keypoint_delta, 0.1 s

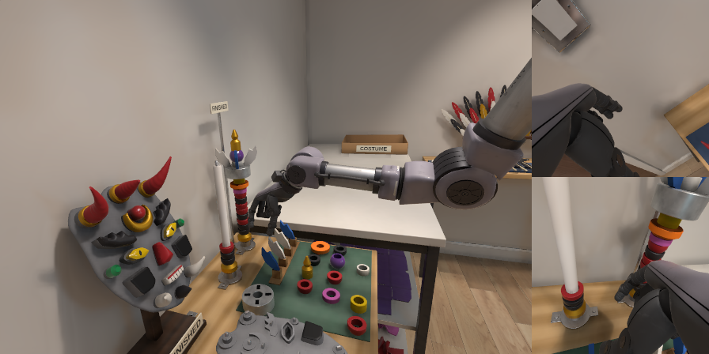R -36 369 703, -27 92 -28, -61 6 79, 38, tips 15 10 124, 24 81 126, 5 43 70, -11 40 62, -27 38 56. L -323 218 -53, 0 100 0, 94 0 -34, 96, tips 15 12 123, 26 -105 124, 5 -106 125, -16 -106 122, -40 -102 103. Base. Camera 500, -2 30 95, 100 6 0

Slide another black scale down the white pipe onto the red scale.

R543514522530498490503500477t500500500i500501500m500500503r500500503l500500502 L500500500500500501500500501 B500500500
